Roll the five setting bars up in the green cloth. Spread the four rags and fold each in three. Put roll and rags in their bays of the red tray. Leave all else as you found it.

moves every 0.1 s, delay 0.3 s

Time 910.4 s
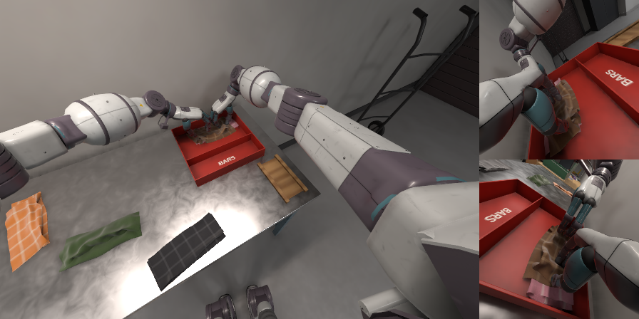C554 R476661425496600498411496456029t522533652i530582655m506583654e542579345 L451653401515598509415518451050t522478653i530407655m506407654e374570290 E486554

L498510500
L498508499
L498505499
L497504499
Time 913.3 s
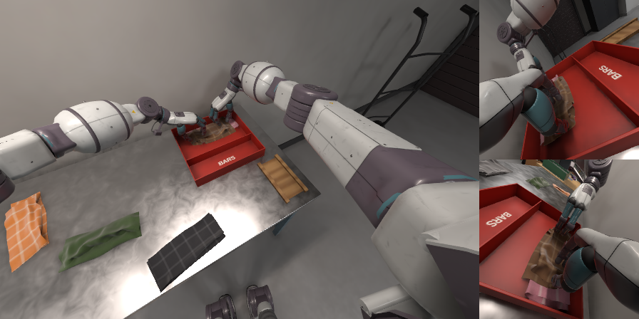C554 R477656425496600498410496456029t521532653i530582655m506582654e548577346 L445654396516598509415519450051t521478653i530407655m506407654e368571284 E486555

R504474478500498500500t500491500i500508500m500509500 L501475481498500503500
R505471471500497500500 L501472475498499503500
R504470467500497501500e543491497 L501471471498499504500
R504471466499497501500 L500474469497499504500
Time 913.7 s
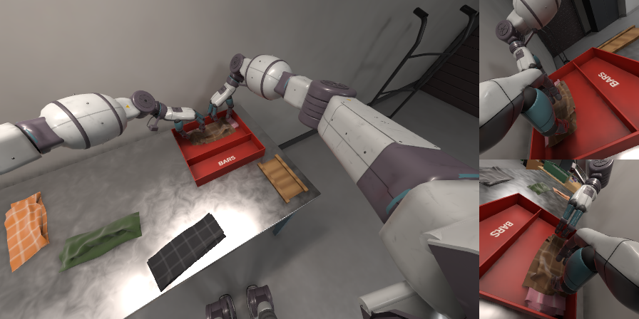C554 R478647420497600498411497455044t521526653i530590655m506590655e559575347 L445646392515599509415517450053t521478653i530405655m506406654e365565282 E486554

R504474467499497500500 L500475472497499504500
R504479471499497500500 L500480475497499503500
R503484478 L500484481497499502500
R502489486 L501489487
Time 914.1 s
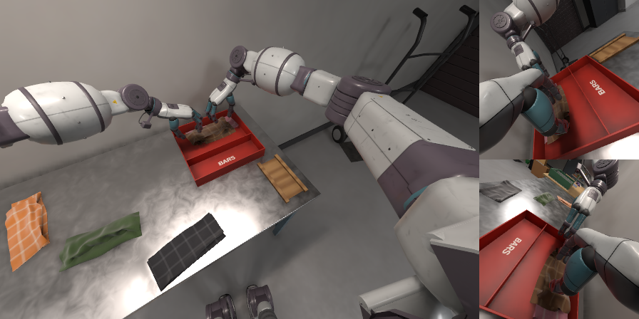C554 R479634408497600499413497451053t521521653i530594655m506595654e577571346 L445634381509599506415511448053t521478653i530405655m506406654e358552278 E486554

R501495494 L500495495499500501500e499491499
R500499499499499500500
hold
hold
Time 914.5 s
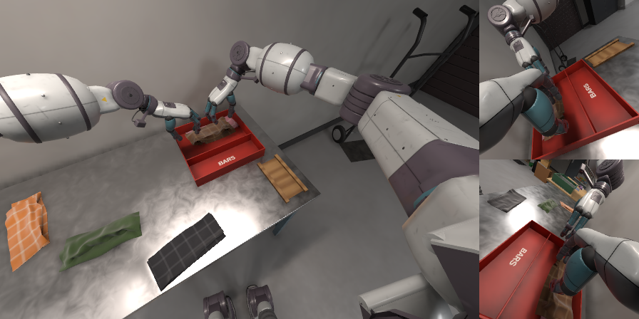C554 R480629399497600499414497449053t521521653i530594655m506595654e586570344 L446628374506600504416508447053t521478653i530405655m506406654e354544274 E486554

B498500504
B490502517
B478503536
B469504551
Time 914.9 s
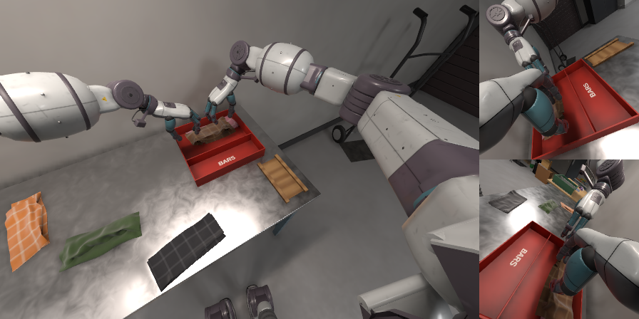C554 R480628399497600498415497448053t521521653i530594655m506595654e586570344 L445628373506600504416507447053t521478653i530405655m506406654e354543274 E486554

B465504557
B468504553
B477503539
B490502518
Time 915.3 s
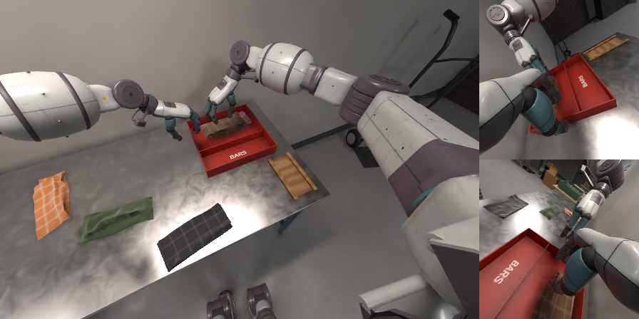C555 R480629398497600498415496448053t521521653i530594655m506595654e585570343 L445629373505600503416506447053t521478653i530405655m506406654e354543272 E486555

hold
hold
hold
hold
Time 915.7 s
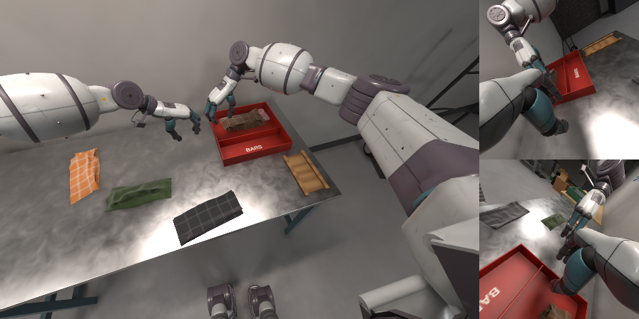C554 R480628400498600499415498448053t521521653i530594655m506595654e586570347 L445628374506600505416508447053t521478653i530405655m506406654e355543276 E486554

L499497496
hold
hold
hold
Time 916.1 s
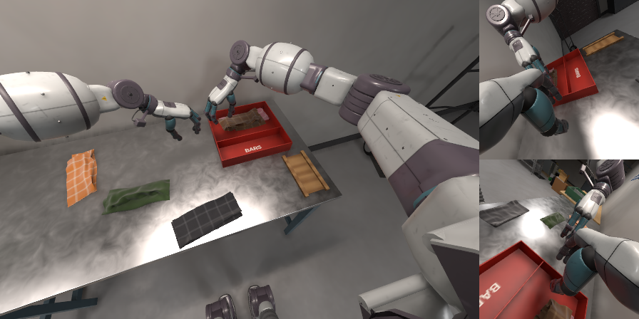C554 R480628399497600498415497448053t521521653i530594655m506595654e586570344 L445628374506600504416507447053t521478653i530405655m506406654e355543274 E486555

hold
hold
R500500491t500499500i500502500m500501500 L501500492t500502500i500499500m500498500
R501502484 L502502485
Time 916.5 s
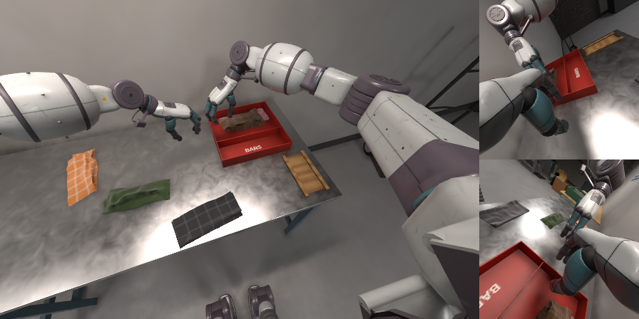C554 R480629399497600498415497448053t521521653i530594655m506595654e586570344 L446629373506600504416507447053t521478653i530405655m506406654e354543273 E486555

R502504477500501500500 L502504478500501500500
R502503474 L503503474i500499500
R502503469500501500500e521501492 L503504470499502501500
R502503465500501500500e523500491 L504504467
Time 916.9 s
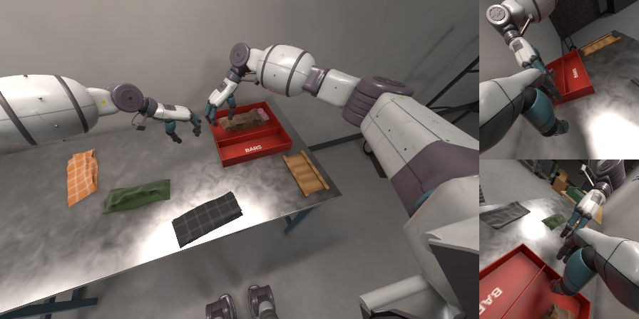C554 R481629395497600498414497448055t521520653i530596655m506596654e588570343 L446629370506600504416507447055t521480653i530405655m506404655e354542272 E486554

R503504461500501500500e524502490 L504504464499502501500
R503506459500501500500e523504489 L505505460
R503506457e523503489 L505505459499502500500
R503505456499501500500e522502489 L505505458499502500500
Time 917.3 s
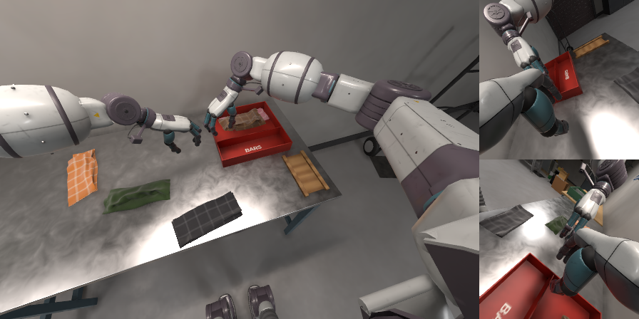C554 R482631382498600499414498450055t521520653i530596655m506596655e597571340 L447631357505600503414506449056t521480653i530404655m506404655e350541267 E486554

R503506454499502500500e521504489 L505507457499502501500
R503506455e520503488 L505506456
R503507454499501500500e518503489 L505506456499502501500
R503506455499501500500e516503490 L504506457
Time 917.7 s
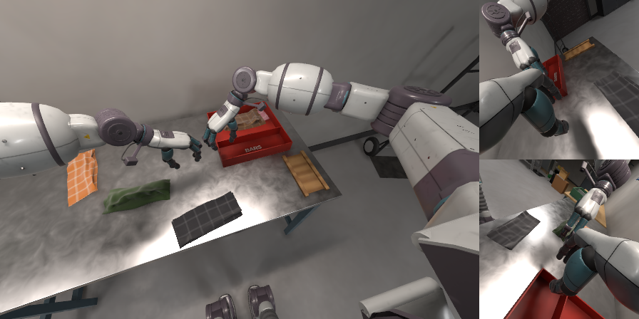C554 R483633363498600499413498452055t521520653i530596655m506596655e606572336 L450633340504600503413505451056t521480653i530404655m506404655e345540258 E486554

R503507460500501500500e514503491 L504507462499502500500
R502506466500501500500e511503492 L504506468499502500500e493519478
R501506470e509503493 L504506470e492534472
R501507469499501500500e508504494 L503508470499501500500e493540468
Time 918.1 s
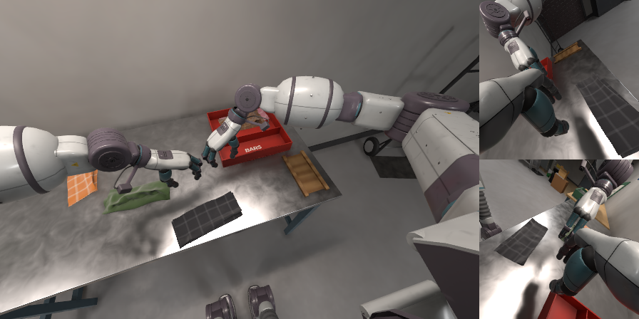C554 R484636344499600500412499453055t521520653i530596655m506596655e614573332 L452636321503600502412504453056t521480653i530404655m506404655e341540249 E486554

R501506468e507504494 L502508470e495536469
R502507469e507504494 L502508471500501501500e497530471
R501509471e505505494 L502508472e498524473
R501509476500501501500e504505495 L501508476e499518477
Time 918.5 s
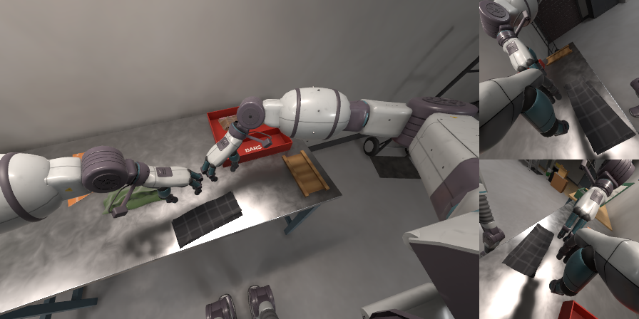C554 R485638331499600500411499455055t521520653i530596655m506596655e618574328 L453638309502600501411503454056t521480653i530404655m506404655e338552238 E486555

R500509480 L500510480e500514481
R500512483 L500512484e500511486
R499513486 L500513486e500508488
R499517487 L500517488e501508490
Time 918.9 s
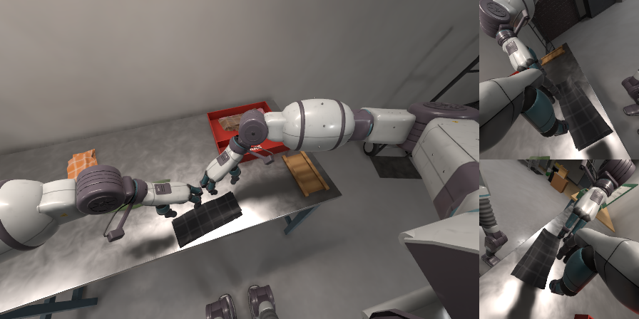C554 R486642320498600500410498456055t521520653i530596655m506596655e620576327 L454642298501600501411502455056t521480653i530404655m506404655e337562226 E486554

R499518488 L500519488
R499519489 L499519489
R499518491 L499518491
R499514494 L499514494
